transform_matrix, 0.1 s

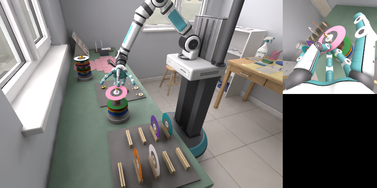R 600 136 193, 30 86 -41, -14 -38 -91, 0, tips 0 -7 145, 89 -29 145, 6 5 147, -6 5 148, -89 -29 145. Base. Camera 720 864 606, -29 -79 -54, -94 33 2
matrix: 0.944 -0.141 0.299 0.600 -0.331 -0.382 0.863 0.136 -0.008 -0.913 -0.408 0.193; gripper: 0.000; thumb: 0.000 -0.007 0.145; index: 0.089 -0.029 0.145; middle: 0.006 0.005 0.147; ring: -0.006 0.005 0.148; little: -0.089 -0.029 0.145
base: 0.000 0.000 0.000

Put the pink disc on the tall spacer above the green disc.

matrix: 0.943 -0.143 0.300 0.600 -0.332 -0.383 0.862 0.136 -0.008 -0.913 -0.408 0.160; thumb: 0.000 0.003 0.139; middle: -0.004 -0.005 0.138; ring: 0.004 -0.007 0.140
